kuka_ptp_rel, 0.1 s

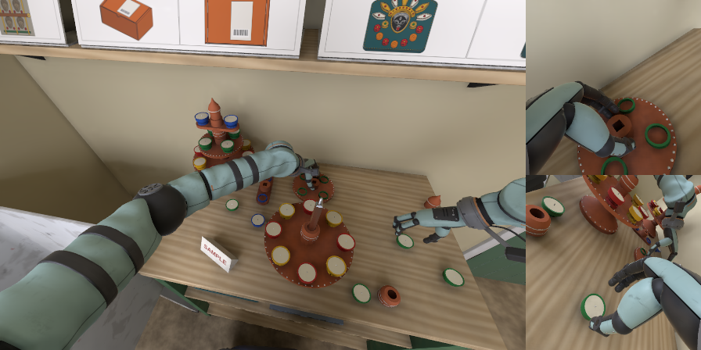R joints 85 98 -102 108 150 -42 -65, 438 -347 816, 0 0 -100, 34 94 0, 49, tips 13 9 104, 18 70 105, 3 71 105. L joints 81 14 -64 55 74 -46 59, 623 -133 791, -16 -42 -89, -94 34 0, 41, tips 13 -13 104, 17 -67 105, 3 -68 105. Torso joints 175. Base. Camera 193 3 1289, 67 5 -74, 6 -100 -1

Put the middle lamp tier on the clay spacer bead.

L: PTP_REL {A1 0.02, A2 -0.15, A3 0.03, A4 -0.32, A5 0.10, A6 0.10, A7 -0.28}
L: GRIP(41.8)
L: SET_thumb({thumb_x -0.9, thumb_y 2.6, thumb_z 0.1})
L: SET_index({index_x 0.5, index_y -1.5, index_z 0.0})
